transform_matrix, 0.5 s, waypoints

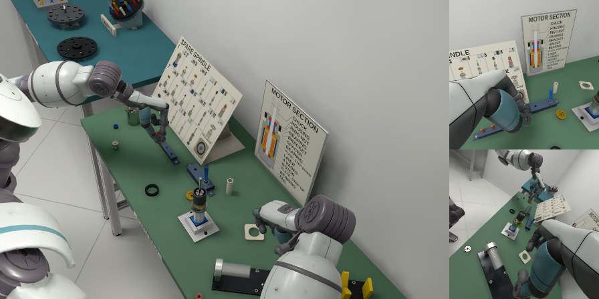R 640 -286 218, 0 0 -100, 4 100 0, 27, tips 24 25 133, 25 91 135, 9 54 93. L 595 242 168, 1 -42 -91, -100 1 -1, 0, tips 21 -45 153, 25 -62 154, 9 -55 79. Base. Camera 162 -707 1143, 42 57 -70, 84 -54 7
right matrix: -0.999 0.042 -0.003 0.640 0.042 0.999 0.005 -0.286 0.003 0.005 -1.000 0.218; gripper: 0.027; thumb: 0.024 0.025 0.133; index: 0.025 0.091 0.135; middle: 0.009 0.054 0.093
left matrix: -0.010 -1.000 0.007 0.595 -0.906 0.007 -0.423 0.242 0.423 -0.010 -0.906 0.168; gripper: 0.000; thumb: 0.021 -0.045 0.153; index: 0.025 -0.062 0.154; middle: 0.009 -0.055 0.079
base: 0.000 0.000 0.000

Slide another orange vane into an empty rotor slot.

right matrix: -0.999 0.042 -0.002 0.640 0.042 0.999 0.006 -0.286 0.002 0.005 -1.000 0.218; gripper: 0.028; index: 0.024 0.091 0.135
left matrix: -0.353 -0.922 -0.161 0.561 -0.829 0.388 -0.403 0.076 0.434 -0.009 -0.901 0.286; thumb: 0.023 -0.055 0.150; index: 0.026 -0.059 0.153
